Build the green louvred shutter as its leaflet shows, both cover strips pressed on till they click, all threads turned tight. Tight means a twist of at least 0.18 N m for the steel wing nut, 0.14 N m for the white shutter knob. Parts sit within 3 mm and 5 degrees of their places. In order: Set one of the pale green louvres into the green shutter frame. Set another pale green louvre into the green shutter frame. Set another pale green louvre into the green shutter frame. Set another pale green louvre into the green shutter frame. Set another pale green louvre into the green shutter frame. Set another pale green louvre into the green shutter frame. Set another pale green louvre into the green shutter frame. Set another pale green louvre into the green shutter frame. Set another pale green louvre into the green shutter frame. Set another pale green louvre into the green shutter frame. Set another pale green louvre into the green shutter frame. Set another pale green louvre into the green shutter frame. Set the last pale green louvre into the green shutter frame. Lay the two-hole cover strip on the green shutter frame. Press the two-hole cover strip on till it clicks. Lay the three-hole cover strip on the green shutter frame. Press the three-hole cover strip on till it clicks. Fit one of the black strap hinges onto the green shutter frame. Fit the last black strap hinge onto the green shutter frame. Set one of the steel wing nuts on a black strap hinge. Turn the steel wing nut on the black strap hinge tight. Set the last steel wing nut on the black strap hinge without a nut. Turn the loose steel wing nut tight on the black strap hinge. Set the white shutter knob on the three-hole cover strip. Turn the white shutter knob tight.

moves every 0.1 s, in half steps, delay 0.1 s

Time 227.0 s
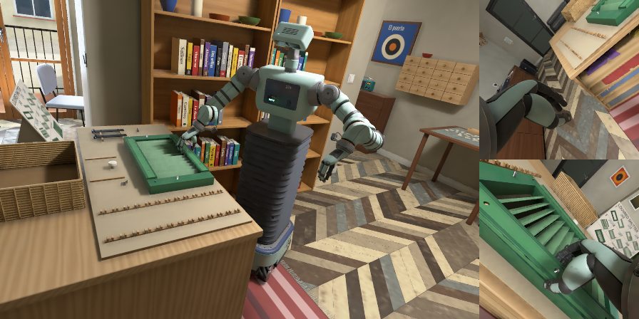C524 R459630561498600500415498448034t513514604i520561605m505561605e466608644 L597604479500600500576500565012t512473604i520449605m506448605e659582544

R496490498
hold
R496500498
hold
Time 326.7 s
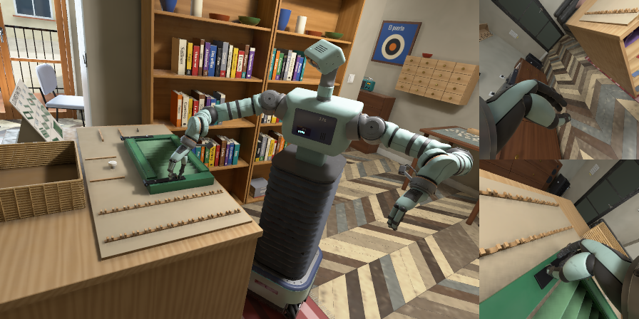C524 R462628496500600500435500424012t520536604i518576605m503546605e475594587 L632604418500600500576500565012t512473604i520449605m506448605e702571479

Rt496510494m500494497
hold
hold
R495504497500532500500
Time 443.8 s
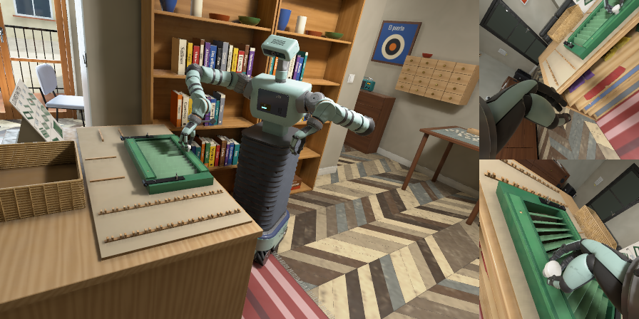C524 R459624561499600500447499415019t510522604i526554605m503553604e445555646 L576597518500600499581500559012t512473604i520449605m506448605e654573564

R503504494500514500500
R500504494501524499500
R500504494501520499500
Rt519539479i493478490
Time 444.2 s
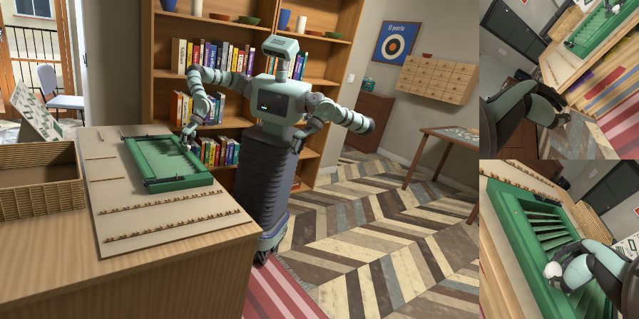C524 R459624561499600500438499422019t507522603i524554605m503554604e447554644 L576597518500600499581500559012t512473604i520449605m506448605e654573564

hold
hold
R500504497500512497500
R500504497501520499500
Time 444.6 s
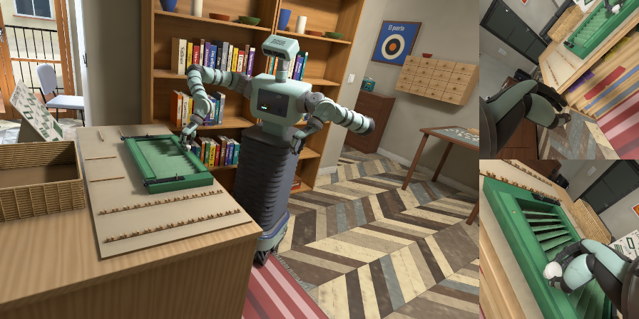C524 R459624561499600499435499424020t507521604i520555605m503554604e447554643 L576597518500600499581500559012t512473604i520449605m506448605e654573564

R500504497501516499500
hold
hold
Rt516533486i497483493m501488495
Rt507511498i499494499m501496499
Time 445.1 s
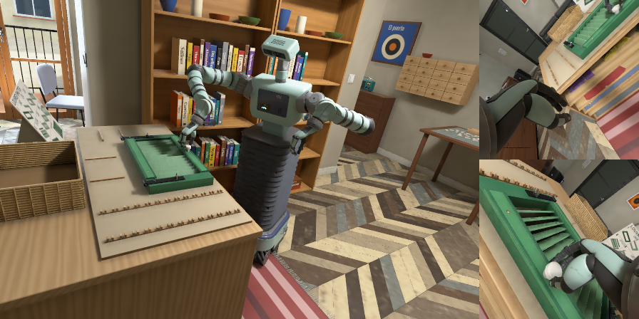C524 R459624561499600500431499427020t506522603i520555605m503554604e447554643 L576597518500600500581500559012t512473604i520449605m506448605e654573564

Rt500499500i500501500m500501500
Rt501499500
Rt502498500i500502500m499501500
R499506499500502500500t502498500i500502500m500501500
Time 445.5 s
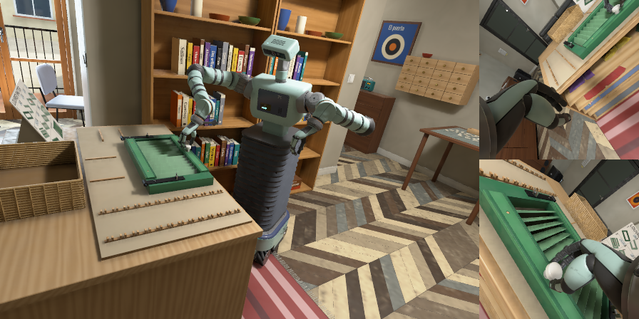C524 R459624561500600500430500428025t505519603i520557605m503556605e448554642 L576597518500600500581500559012t512473604i520449605m506448605e654573564

Rt503494500i499505500m500505500
Rt505490500i499511500m501513500
R496504498t505491501i500511500m502515500
Rt504495501i500506500m502508500
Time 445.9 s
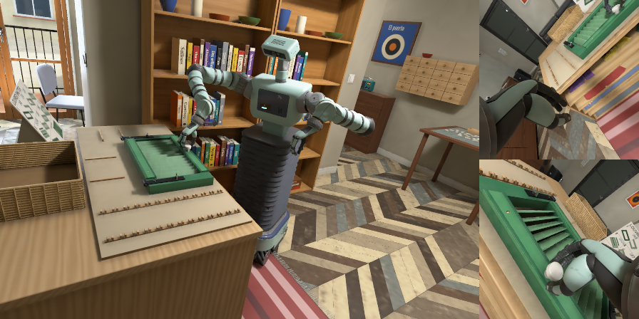C524 R459625561499600500430499429044t510511604i520567605m503568605e448554642 L576597518500600500581500559012t512473604i520449605m506448605e654573564

Rt503499501m502501500
hold
Rt501501500
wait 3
R497502497500498500500
R497490497500486500500
